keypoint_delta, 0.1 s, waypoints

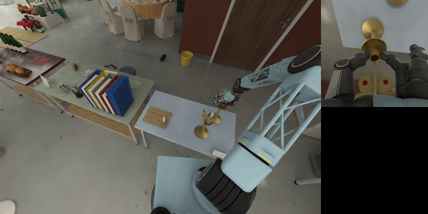R 568 873 675, 0 99 17, -96 -5 29, 23, tips 0 -24 175, 30 103 173, 0 23 178, -30 105 172. Base. Camera 1134, 0 81 59, 100 0 0

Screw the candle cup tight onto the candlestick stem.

R500500501505501501494502495t500499500i500506496m500501500r500506496 B500500500
